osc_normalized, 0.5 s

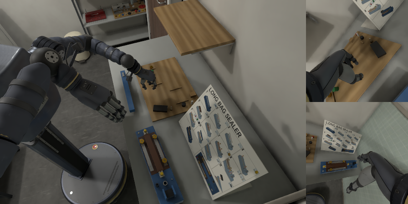R 440 29 439, 0 0 -100, 100 0 0, 96, tips 15 -12 123, 21 106 124, 4 106 125, -13 107 122, -28 104 102. L 424 427 91, -2 -1 -100, -97 -24 3, 19, tips 15 -23 125, 15 -71 125, 6 -43 74, -10 -40 66, -22 -39 60. Camera 728 -245 931, -24 55 -80, 95 30 -8

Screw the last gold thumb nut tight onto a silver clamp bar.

[0.000, 0.000, 0.000, 0.000, 0.000, 0.000, -1.00, 0.000, 0.000, 0.000, 0.000, 0.000, 0.000, 0.000, 0.000, 0.000, 0.000, 0.000, 0.000, 0.000, 0.000, 0.000, -0.188, 0.709, -0.072, -0.007, 0.000, 0.311, 0.59, 0.000, 0.000, 0.000, 0.000, 0.000, 0.000, 0.000, 0.000, 0.000, 0.000, 0.000, 0.000, 0.000, 0.000, 0.000]
